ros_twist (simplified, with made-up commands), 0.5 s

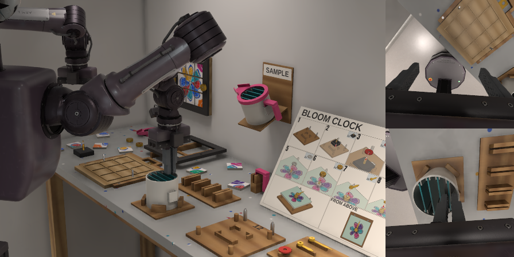R 365 -338 106, 0 0 -100, 75 -66 0, 6. L 512 -14 233, 0 0 -100, 0 -100 0, 110. Base. Camera -1056 -718 652, 94 21 -28, 21 -98 0

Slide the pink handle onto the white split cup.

right_twist: {linear: {x: 0.042, y: -0.163, z: 0.051}, angular: {x: 0.07, y: -0.07, z: 0.00}}
right_gripper: {position: 0.036}
left_twist: {linear: {x: 0.000, y: 0.000, z: 0.000}, angular: {x: 0.00, y: 0.00, z: 0.00}}
left_gripper: {position: 0.110}
cmd_vel: {linear: {x: 0.000, y: 0.000}, angular: {z: 0.000}}
